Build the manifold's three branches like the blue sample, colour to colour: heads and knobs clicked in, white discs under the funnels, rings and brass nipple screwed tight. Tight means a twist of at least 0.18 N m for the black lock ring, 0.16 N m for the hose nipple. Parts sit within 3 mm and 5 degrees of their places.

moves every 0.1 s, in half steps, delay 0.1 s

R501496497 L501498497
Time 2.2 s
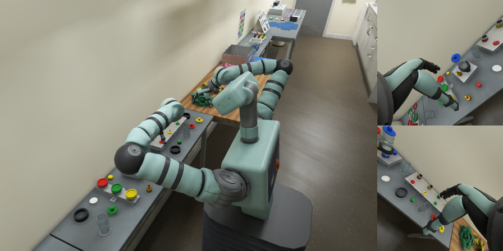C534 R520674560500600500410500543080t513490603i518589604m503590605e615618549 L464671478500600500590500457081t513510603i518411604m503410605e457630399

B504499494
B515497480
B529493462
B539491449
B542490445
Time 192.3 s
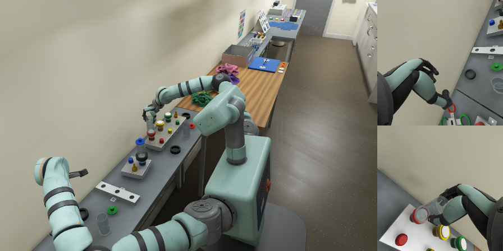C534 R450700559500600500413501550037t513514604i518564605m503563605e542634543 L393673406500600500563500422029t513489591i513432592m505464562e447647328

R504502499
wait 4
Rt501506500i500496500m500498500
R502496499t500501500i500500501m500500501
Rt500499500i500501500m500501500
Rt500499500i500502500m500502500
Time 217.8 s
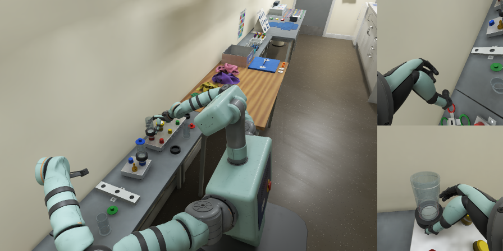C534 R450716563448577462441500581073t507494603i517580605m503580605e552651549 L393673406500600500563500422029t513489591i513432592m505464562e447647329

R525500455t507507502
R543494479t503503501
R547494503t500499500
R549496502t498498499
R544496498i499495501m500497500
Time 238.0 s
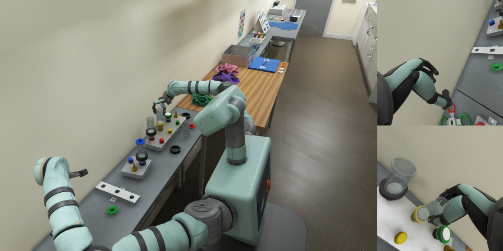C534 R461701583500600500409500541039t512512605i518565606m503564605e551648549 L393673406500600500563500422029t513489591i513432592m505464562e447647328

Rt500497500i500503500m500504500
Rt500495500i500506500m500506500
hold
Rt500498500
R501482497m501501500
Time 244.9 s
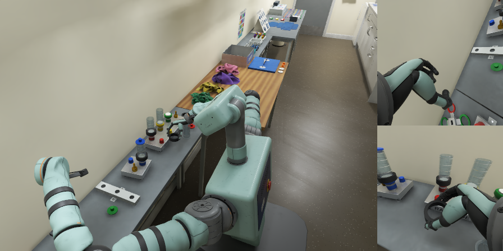C534 R481716551469576443412500548053t512500605i518565606m503568605e582659547 L393673406500600500563500422029t513489591i513432592m505464562e447647328

R478400535501504502500
R478400539500504500500
R475406545500504500500
R468420555501504502500
R457442572503504501500
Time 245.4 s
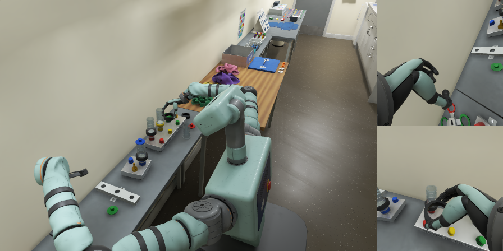C534 R473690563467576444414500551053t512500605i518565606m503568605e577653548 L393673406500600500563500422029t513489591i513432592m505464562e447647328

R453466578502504499500
R455492573500504500500
R464510555501504502500
R477520531t502513501i499490498
R492518513
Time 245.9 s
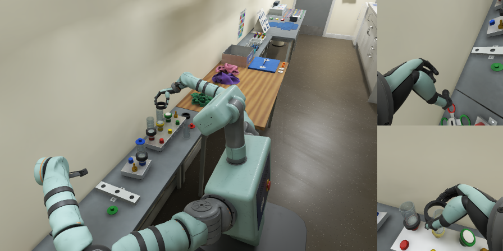C534 R462686581466576445415500553053t512500605i518565606m503568605e557663550 L393673406500600500563500422029t513489591i513432592m505464562e447647328

R499508503
R502500499
hold
hold
R501498497
hold
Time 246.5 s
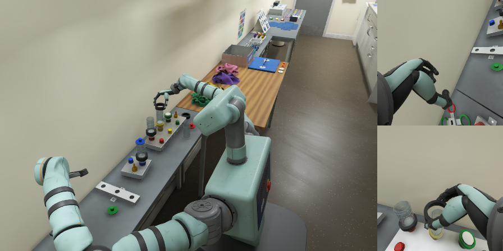C534 R461689583465576446416500554053t512500605i518565605m503568605e555665550 L393673406500600500563500422029t513489591i513432592m505464562e447647328

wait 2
R498502501
R494510502
R494516500
R499520498
R502520499
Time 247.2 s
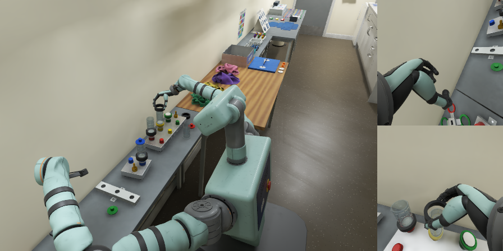C534 R460691583465576446416500554053t512500605i518565605m503568605e553667550 L393673406500600500563500422029t513489591i513432592m505464562e447647328

R504518499
R503518497
R501516497
R501508497
hold
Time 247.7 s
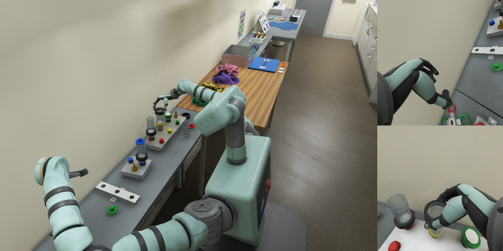C534 R460697583465576446416500554053t512501605i518565605m503568605e553669550 L393673406500600500563500422029t513489591i513432592m505464562e447647328

hold
hold
R501518497
R501538497e493514498
R501548497
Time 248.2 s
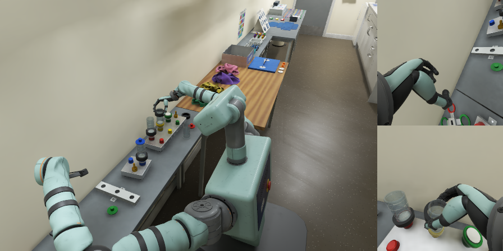C534 R460701583465576446416500554053t512501605i518565605m503568605e553671550 L393673406500600500563500422029t513489591i513432592m505464562e447647328

R502548499
R501542497t500512501
R501532497
R503524497
R503516497500504500500
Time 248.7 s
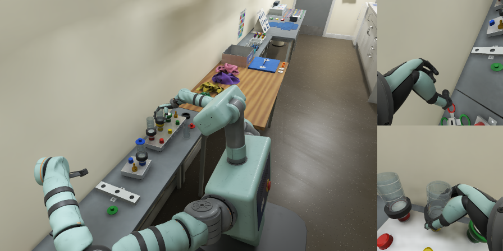C534 R460713583465576446416500554053t512500605i518565605m503568605e552676549 L393673406500600500563500422029t513489591i513432592m505464562e447647328

R504506499502516499500
R504500501501530497500
R506498498500536500500
R506498498500536500500
R506498498500536500500
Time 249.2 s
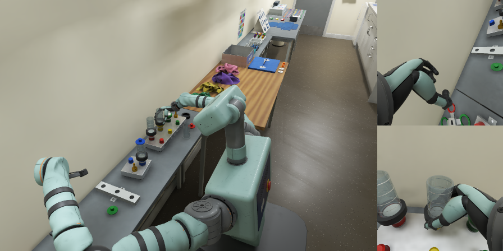C534 R460715583454577455430500571053t513501605i518565605m504568605e559674550 L393673406500600500563500422029t513489591i513432592m505464562e447647328

R506498498500536500500
R506500498500536500500
R505498496500534500500t499509500i500492499e500464500
R503496497500522500500t500503500i500497500m500499500
R504496499t500499500i499500500m500501500
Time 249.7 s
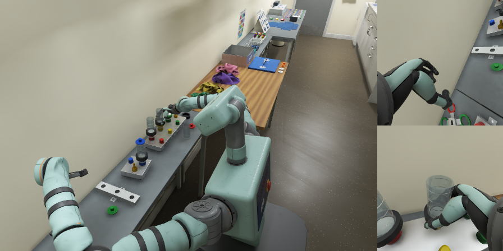C534 R460715584442577472456500590053t512501605i518566605m504568605e563662550 L393673406500600500563500422029t513489591i513432592m505464562e447647328

Rt500498500i500501500m500501500
Rt500498501i500502500m500502500
Rt500498501i500502500m500503500
Rt500496500i500506500m500507500
Rt500495499i500511500m500510500
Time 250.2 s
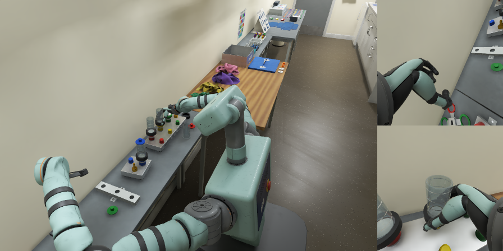C534 R461715584442577473457500590060t513497605i518569606m504571605e564662550 L393673406500600500563500422029t513489591i513432592m505464562e447647328

Rt500496499i500511500
Rt500499500m500505500
Rt500501500
R506496487t500503500
R514500472t500504500
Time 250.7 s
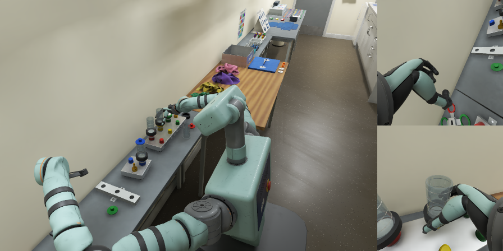C534 R461715584442577473457500590073t513494605i518580606m503580605e564662550 L393673406500600500563500422029t513489591i513432592m505464562e447647328

R526500476t500503500
R538498493
R546498497i499497500
R547496488i499494501m500497500
R529496498i499492501
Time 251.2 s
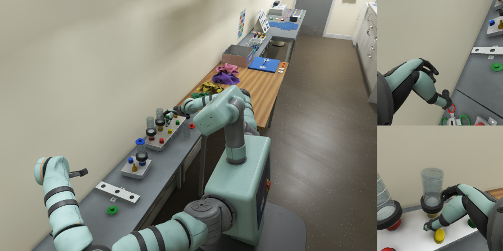C534 R469716581442577473457500590074t513498605i518587604m504581605e570658550 L393673406500600500563500422029t513489591i513432592m505464562e447647328

R497496528i500491502
R470498553i500493501
R458500561i500499500
R464498538i500502500
R479496495i500503500
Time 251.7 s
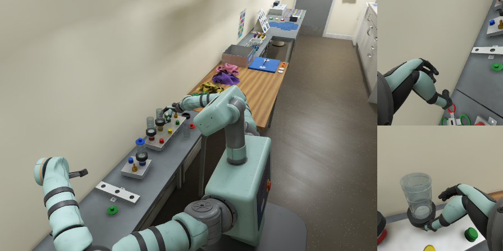C534 R465716591443577472457501590071t512495604i517578605m504580605e565661550 L393673406500600500563500422029t513489591i513432592m505464562e447647328

R482494472t502506501e485496501
R471496472t504508502i500501500e477500502
R479498465t504508502
R506498451t505510502
R532496459t503508501
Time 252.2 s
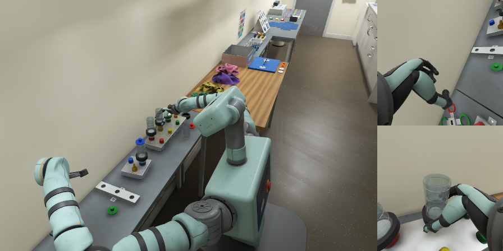C534 R460716584442577472457500590070t512497605i518581606m504580605e562661550 L393673406500600500563500422029t513489591i513432592m505464562e447647329

R546494486t500501500
R550496498t499497499
R549496487i500495501
R528496497i500493501
R495498529i501492501
